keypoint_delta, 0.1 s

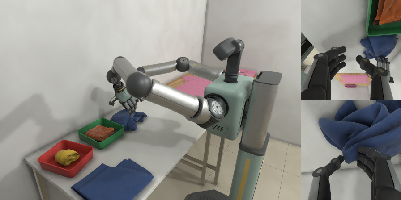R -140 677 1377, -20 96 17, -64 0 -77, 34, tips 0 -27 145, 23 27 147, 0 25 147, -23 23 147. L -124 539 1072, 26 93 26, -70 0 71, 25, tips 0 22 145, 23 -20 146, 0 -21 146, -23 -20 146. Base. Camera 764, 0 41 91, 100 0 0

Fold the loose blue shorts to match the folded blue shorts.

R500500500494501493506501508t500506500i500495500m500495500r500494500 L500500500503500497497500503t500500500i500500500m500500500r500500500 B500500500
